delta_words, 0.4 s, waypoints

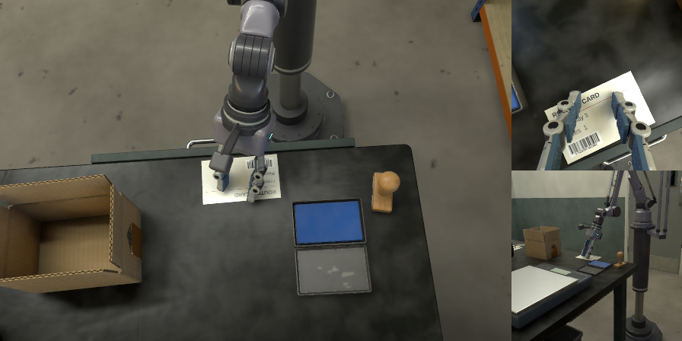R -74 729 240, -16 90 -40, -93 0 37, 40. Camera 751, -6 94 34, 100 6 0

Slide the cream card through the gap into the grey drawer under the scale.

R right 1 down 4 away 20 cw 2 close 1
